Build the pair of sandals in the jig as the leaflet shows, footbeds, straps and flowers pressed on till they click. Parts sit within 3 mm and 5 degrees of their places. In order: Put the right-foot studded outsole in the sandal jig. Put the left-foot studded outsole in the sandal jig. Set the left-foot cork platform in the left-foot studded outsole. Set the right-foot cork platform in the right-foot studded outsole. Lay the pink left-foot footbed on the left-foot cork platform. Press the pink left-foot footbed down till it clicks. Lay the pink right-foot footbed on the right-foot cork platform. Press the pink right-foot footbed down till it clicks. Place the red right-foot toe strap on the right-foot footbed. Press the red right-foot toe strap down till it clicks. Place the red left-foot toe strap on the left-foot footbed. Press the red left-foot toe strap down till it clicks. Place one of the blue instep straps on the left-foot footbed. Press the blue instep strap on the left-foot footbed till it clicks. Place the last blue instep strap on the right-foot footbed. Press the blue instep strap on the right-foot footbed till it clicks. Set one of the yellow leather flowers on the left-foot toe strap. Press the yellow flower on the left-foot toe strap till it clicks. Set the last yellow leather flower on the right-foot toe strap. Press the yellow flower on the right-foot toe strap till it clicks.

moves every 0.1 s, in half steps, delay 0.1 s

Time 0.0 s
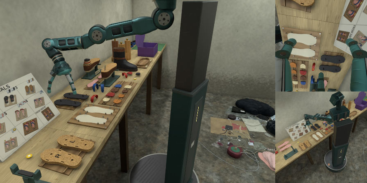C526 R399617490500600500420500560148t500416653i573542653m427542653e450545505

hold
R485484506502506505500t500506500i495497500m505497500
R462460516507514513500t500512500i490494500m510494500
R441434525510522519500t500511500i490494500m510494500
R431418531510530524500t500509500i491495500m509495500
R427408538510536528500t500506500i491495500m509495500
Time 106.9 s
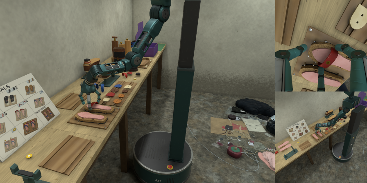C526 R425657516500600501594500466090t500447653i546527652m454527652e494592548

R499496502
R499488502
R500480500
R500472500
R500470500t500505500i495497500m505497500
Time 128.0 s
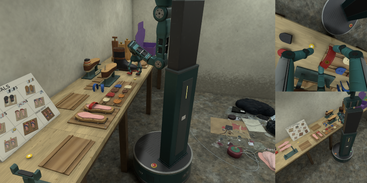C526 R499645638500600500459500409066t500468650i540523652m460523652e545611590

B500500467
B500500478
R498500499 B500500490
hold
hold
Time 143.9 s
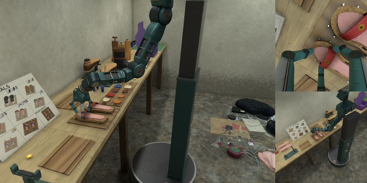C526 R417657490486599503597514482066t500468650i540523652m460523652e499600519

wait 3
Rt500499500i484491496m516491496
Rt500492502i491495499m509495499
Rt500484503i501501500m499501500
Rt500481502i506504500m494504500
Ri506504500m493504500
Ri506503500
Ri502501500m498501500
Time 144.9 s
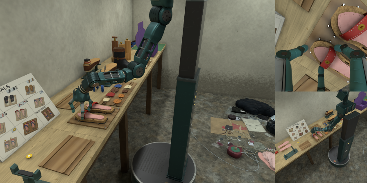C526 R417657490486599503597514482086t500449652i545526653m456526653e499600519

hold
R500496500
R500490500
R500482500
R502474501
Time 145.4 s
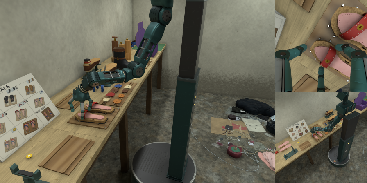C526 R417655489486599503597514482091t500447652i547527653m453527653e499600519

R502470501t500505500i496498500m504498500
R500474500t500510500i491495500m509495500
R500480500t500512500i490494500m510494500
Rt500512500i490494500m510494500
R500498500499500497500t500512500i489494500m511494500
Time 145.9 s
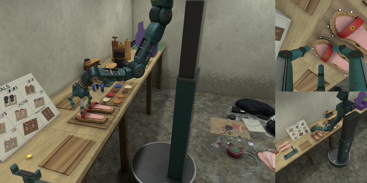C526 R418648490486599503597514482071t500457652i538522653m462522653e499600519

R503500499t500512500i489494500m511494500
R503500499498500495500t500512500i489494500m511494500
R504500500499500493500t500512500i489494500m511494500
R504500500499500493500t500512500i489494500m511494500
R503500499498500492500t500510500i489494500m511494500
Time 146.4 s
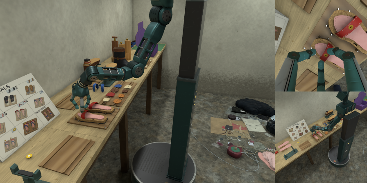C526 R418649489491600502598510482034t500477652i523513653m478513653e497599519

R504500500498500492500t500503499i495497498m505497498
R504502500499500493500t500501500i498499499m502499499
R504502500498500495500t500501500i498499499m502499499
R503502499498500495500t500507498i492495497m508495497
R503504499498500495500t500511495i486492493m514492493
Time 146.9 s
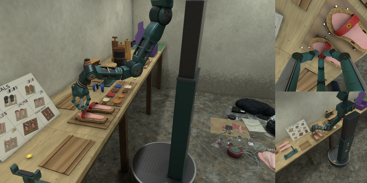C526 R420649489497600501598503482017t500484652i515509652m485508652e496598519

R503506499t500500501i500500501m500500501
R502510501t500500501i501501501m499501501
R502514501t500495503i506503504m494503504
R502518501
R503522499
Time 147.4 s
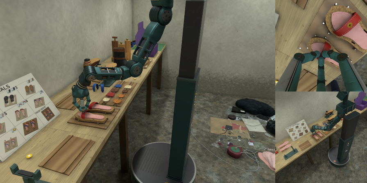C526 R420651489499600500598501482008t500487652i510506651m490506650e495598519

R504530500499500497500i504502502m496502502
R504536502i504502503m495503503
R504540500i505503504m494503504
Rm494504505
Ri506503505m493504505
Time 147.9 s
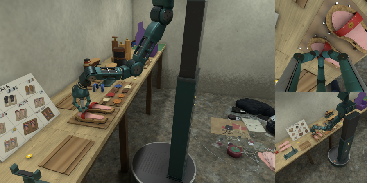C526 R420652489498600499598501482009t500485653i511506650m490506650e495597519

Ri506504505m492504505
Ri507504506m491505506
R504532500i508504506
R504510500m490506507
R505486507501506498500i509505506m489506506
R504462522502518501500i510506505m489506505
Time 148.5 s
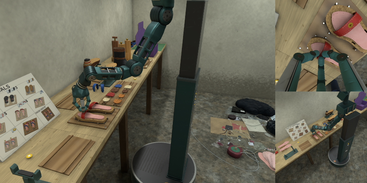C526 R420651489499600499598500482009t500485653i511506652m489506652e495598519

R499446543503532504500t500496500i504502500m493504501
R500452568503548506500t500491500i504502497m496502497
R496466587502560508500t500486500i507504497m495503497
R494478590500564509500t500484500i511507498m491505497
R493484589500564509500t500483500i514508499m487508499
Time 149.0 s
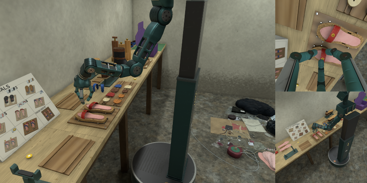C526 R420640504495600502586505449033t500476653i521512653m478513654e495599522

R494488590501564507500t500484500i514508500m486508500
R494490590500562509500m490506500
R494490590499562511500
R495492593497564510500
R495494593497564510500
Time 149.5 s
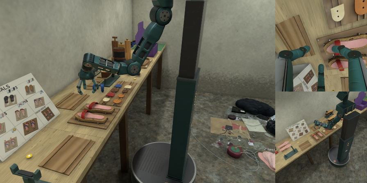C526 R418637529488599505540509409072t500455653i538522653m462522653e493599529

R495498593497562510500
R495498593494562511500
R494498595493562512500
R494502595493562512500
R493504596492562511500
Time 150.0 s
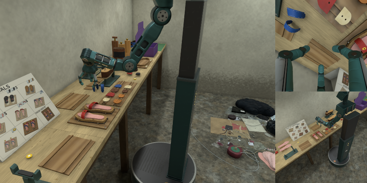C526 R417636555482598508480505402073t500455653i538522653m461523653e487597538

R494504599491562513500
R495508602490560515500
R495514602491556513500
R493516592490548510500
R495518568493532508500
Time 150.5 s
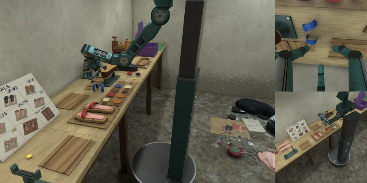C526 R415638583475596512430491429073t500455653i538522653m461523653e481591552

R498516542497516505500
R499508518499506502500
hold
hold
hold
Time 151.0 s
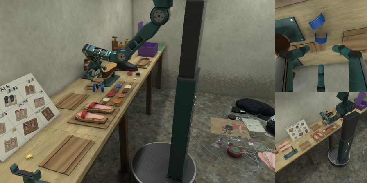C526 R414641593474596512420485442073t500455653i538522653m461523653e478588558

R500520500500498500500
R499540502500496500500
R502558501
R500566500
R500554500
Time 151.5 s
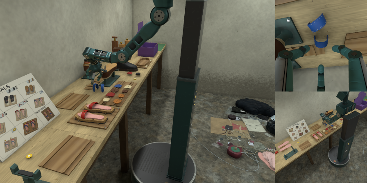C526 R414649593473596512421485440073t500455653i538522653m461523653e479588558

R500534500
R500522500
R500514500
R500506500
R500502500
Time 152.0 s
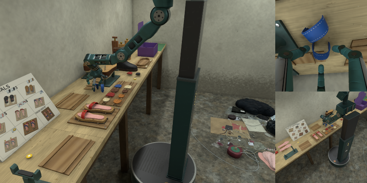C526 R414659593473596512421485441073t500455653i538522653m461523653e477587558

hold
Rt500503500i497498500m503499500
Rt500509500i492495500m507496500
Rt500513500i489494500m511494500
Rt500513500i489494500m511494500
Rt500502499i497498499m502499499
